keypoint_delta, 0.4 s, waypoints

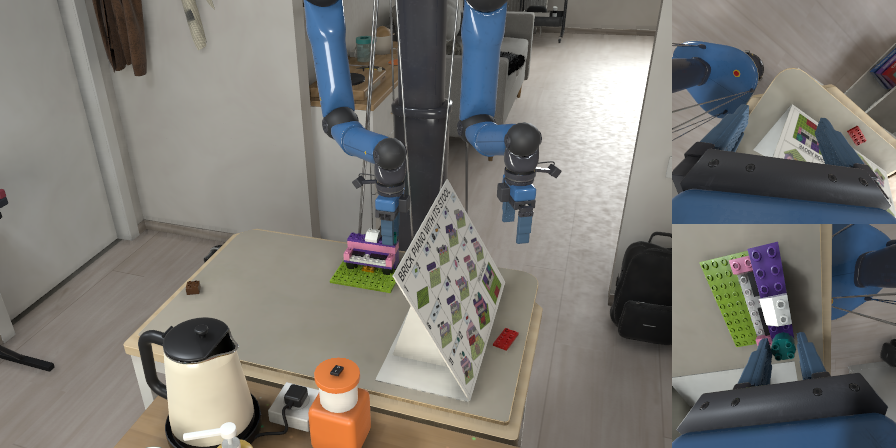R 92 835 1417, -1 100 0, 35 0 93, 37. L 383 787 1346, 0 100 0, 8 0 -100, 94. Base. Camera 938, -3 49 87, 100 6 0

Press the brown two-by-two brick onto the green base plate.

R494474499498500501502500499 L500500500 B500500500
